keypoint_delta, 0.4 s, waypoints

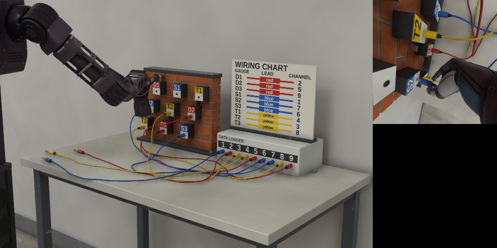R -169 417 2123, -20 36 91, 32 90 -29, 9, tips 12 24 104, 13 55 105, 6 37 58, -8 34 52, -19 33 46. Base. Camera 561, 0 22 98, 100 0 0

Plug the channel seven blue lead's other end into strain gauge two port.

R492503492501502499499494502t500502501i500497500m499500504r500500504l500500501 B500500500
